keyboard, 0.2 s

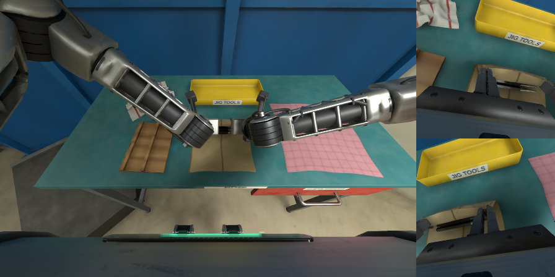R 125 387 337, 0 70 71, 100 0 0, 8. L -26 388 338, 0 70 71, 100 0 1, 2. Base. Head 0 55. Camera 1298, 0 82 57, 100 0 0

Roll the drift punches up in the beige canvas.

R> f6 s6 i3 x2 L> f6 s6 i3 x2
